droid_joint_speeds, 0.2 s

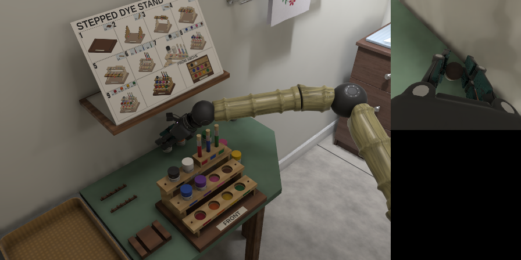R joints 122 46 57 86 -90 -42 -148, 988 -310 68, 70 14 -70, 20 -98 0, 36. Torso joints 320. Base. Camera 315 522 976, 42 -65 -63, -86 -51 -4

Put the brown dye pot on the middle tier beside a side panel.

[0.23, 0.20, 0.03, 0.33, -0.22, -0.23, 0.35, 0.72, 0.007, 0.000, 0.000, 0.00]
